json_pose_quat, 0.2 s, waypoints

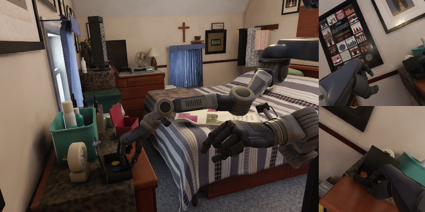R 800 -64 956, 23 19 -96, 97 6 24, 4, tips 15 37 124, 23 58 125, 7 55 126, -10 40 67, -21 39 60. L 626 197 1100, 71 -22 -67, -70 -13 -70, 17, tips 15 -24 125, 15 -69 125, 6 -44 74, -10 -40 66, -21 -39 60. Camera 859 604 1365, -25 -92 -29, -96 28 -5
{"right": {"position": [0.800, -0.064, 0.956], "rotation": [0.021, 0.670, 0.728, 0.147], "gripper": 0.004, "thumb": [0.015, 0.037, 0.124], "index": [0.023, 0.058, 0.125], "middle": [0.007, 0.055, 0.126], "ring": [-0.010, 0.040, 0.067], "little": [-0.021, 0.039, 0.060]}, "left": {"position": [0.626, 0.197, 1.100], "rotation": [0.184, -0.656, 0.634, -0.365], "gripper": 0.017, "thumb": [0.015, -0.024, 0.125], "index": [0.015, -0.069, 0.125], "middle": [0.006, -0.044, 0.074], "ring": [-0.010, -0.040, 0.066], "little": [-0.021, -0.039, 0.060]}}

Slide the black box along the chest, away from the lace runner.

{"right": {"position": [0.800, -0.065, 0.955], "gripper": 0.001, "thumb": [0.017, 0.056, 0.117], "index": [0.022, 0.050, 0.122], "middle": [0.006, 0.047, 0.121], "ring": [-0.010, 0.040, 0.064], "little": [-0.021, 0.039, 0.057]}, "left": {"position": [0.626, 0.197, 1.101], "little": [-0.022, -0.039, 0.059]}}
